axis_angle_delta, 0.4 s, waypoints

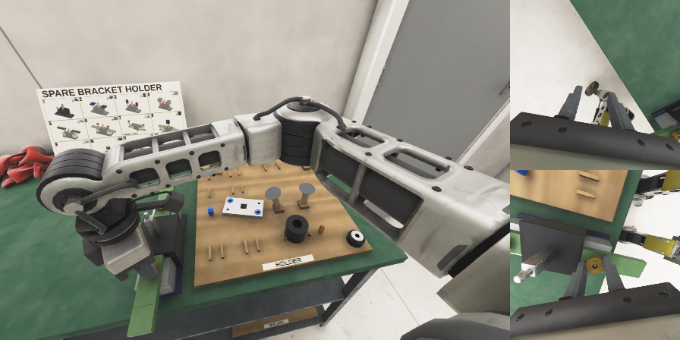R 342 102 897, 0 0 -100, -95 -32 0, 29. L 287 443 978, 0 0 -100, 53 -85 0, 44. Base. Head -20 40. Camera 120 -29 1262, 72 -26 -65, -34 -94 0

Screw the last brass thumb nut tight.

right position: 0.1 0.0 0.0; gripper: 4.4
left position: 0.0 0.0 0.0
base: 0.0 0.0 0.0
